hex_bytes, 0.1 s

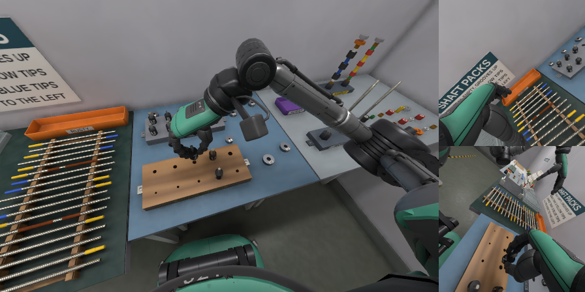R -52 293 195, -2 100 1, -99 -2 -11, 16, tips 14 32 124, 23 63 126, 6 63 125, -10 42 56, -22 41 51. L -438 174 167, 0 100 0, 18 0 -98, 96, tips 15 12 123, 21 -106 124, 4 -106 125, -13 -107 122, -28 -104 102. Camera 421, 3 81 59, 100 -4 0

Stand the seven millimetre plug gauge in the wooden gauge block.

8747E98917EE7FD7B1FD6800800800800800800800800800800800800800800800800800800800800800000800800800800800800800800800800800800800800800
